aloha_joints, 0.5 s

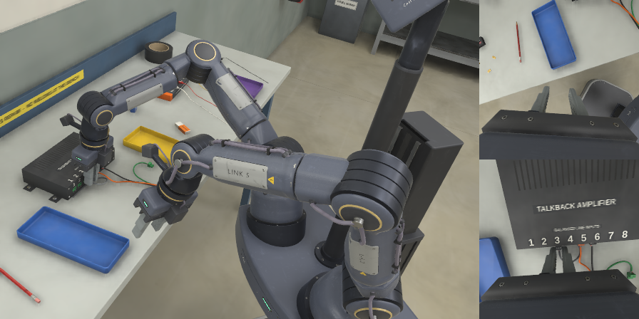R joints -122 -47 -115 89 -69 76 65, 498 -395 33, 7 -7 -99, -71 -70 0, 11. L joints -26 29 21 98 -35 52 -7, 435 -63 163, 29 -21 -93, -91 -37 -20, 39. Torso joints 480. Camera 626 579 854, -40 -70 -59, -91 39 16
[-0.456, 0.513, 0.360, 1.712, -0.613, 0.901, -0.129, 0.35, -2.127, -0.813, -2.002, 1.557, -1.203, 1.322, 1.139, 0.10, 0.480]

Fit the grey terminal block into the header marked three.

[-0.456, 0.516, 0.359, 1.709, -0.613, 0.902, -0.130, 0.35, -2.130, -0.818, -2.009, 1.548, -1.229, 1.303, 1.138, 0.00, 0.480]
